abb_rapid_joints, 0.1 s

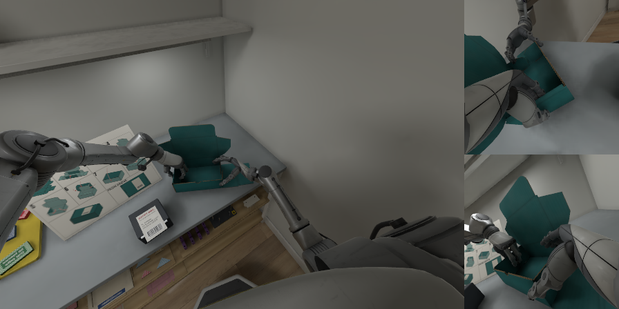R joints 4 12 -4 97 79 -43 1, 601 -118 73, 12 93 -35, 97 -4 22, 99, tips 9 -8 133, 25 107 135, 9 107 135, -3 113 128. L joints 80 27 -129 54 -5 41 72, 665 76 42, 3 11 -99, 16 98 11, 16, tips 16 -36 133, 26 -67 134, 7 -69 135, -11 -47 59. Torso joints 824. Base. Head -19 48. Camera 127 -25 722, 64 -22 -74, -32 -95 0
T_ROB_R: MoveAbsJ [4.3,12.3,-4.4,96.7,79.3,-43.2,0.9], vmax, fine, tool0;
T_ROB_R: g_MoveTo 98.6;
T_ROB_R: Set_thumb [9.1,-7.8,133.1];
T_ROB_R: Set_index [24.8,106.7,135.5];
T_ROB_R: Set_middle [9.5,107.4,135.4];
T_ROB_R: Set_ring [-3.0,113.2,128.2];
T_ROB_L: MoveAbsJ [80.0,27.4,-129.1,54.4,-5.4,40.8,71.9], vmax, fine, tool0;
T_ROB_L: g_MoveTo 16.2;
T_ROB_L: Set_thumb [16.2,-35.6,133.0];
T_ROB_L: Set_index [26.0,-67.5,134.0];
T_ROB_L: Set_middle [7.2,-68.6,134.6];
T_ROB_L: Set_ring [-11.1,-46.7,59.0];
Set_torso [824.0];
Set_base [0.0,0.0,0.0];
Set_head [-18.7,47.6];

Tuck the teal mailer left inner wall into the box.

T_ROB_R: MoveAbsJ [4.7,12.4,-4.6,95.0,78.8,-44.0,3.8], vmax, fine, tool0;
T_ROB_R: g_MoveTo 96.9;
T_ROB_R: Set_thumb [9.2,-5.0,134.3];
T_ROB_R: Set_index [24.7,106.7,135.4];
T_ROB_R: Set_middle [6.8,107.9,135.5];
T_ROB_R: Set_ring [-11.4,102.4,131.6];
T_ROB_L: MoveAbsJ [80.5,27.7,-129.1,54.7,-5.3,41.3,72.2], vmax, fine, tool0;
T_ROB_L: g_MoveTo 15.5;
T_ROB_L: Set_thumb [16.1,-35.0,133.1];
T_ROB_L: Set_index [25.7,-65.5,133.3];
T_ROB_L: Set_middle [7.0,-66.3,133.6];
T_ROB_L: Set_ring [-11.1,-46.7,58.5];
